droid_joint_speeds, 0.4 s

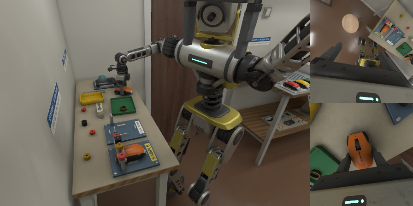R joints 110 127 -120 119 -107 84 -138, 179 -511 23, 0 0 -100, -72 -69 0, 61. L joints -24 147 57 78 139 -111 37, 381 223 475, 0 0 -100, 0 -100 0, 110. Torso joints 431. Base. Camera 698 435 555, -55 -66 -51, -78 63 1

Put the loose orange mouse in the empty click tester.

[0.03, 0.02, 0.06, 0.03, 0.02, 0.09, -0.02, 0.50, 0.00, 0.00, 0.00, 0.01, 0.00, 0.00, 0.00, 0.00, 0.001, 0.000, 0.000, 0.000]
